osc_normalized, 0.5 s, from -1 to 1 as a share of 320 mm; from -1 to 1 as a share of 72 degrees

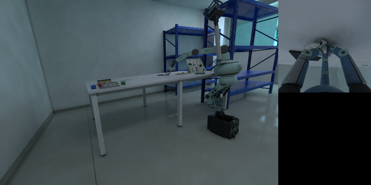R 620 519 768, 39 34 -86, -24 94 26, 2, tips 0 -7 147, 8 8 147, -8 6 149. Base. Camera -1087 1965 947, 88 -43 -22, -45 -89 -7

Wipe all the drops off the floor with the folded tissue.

[-0.125, -0.103, 0.173, -0.113, 0.099, 0.073, 1.00, 0.000, -0.015, 0.010, 0.020, 0.012, 0.015, -0.022, 0.012, 0.016, 0.000, 0.000, 0.000]
